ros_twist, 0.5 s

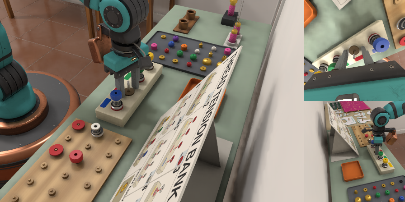R 639 151 49, 0 0 -100, 2 -100 0, 41. Camera 1079 -226 536, -50 54 -68, 72 70 2

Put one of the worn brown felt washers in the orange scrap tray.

twist: {linear: {x: 0.000, y: 0.001, z: -0.002}, angular: {x: 0.00, y: 0.01, z: 0.00}}
gripper: {position: 0.026}
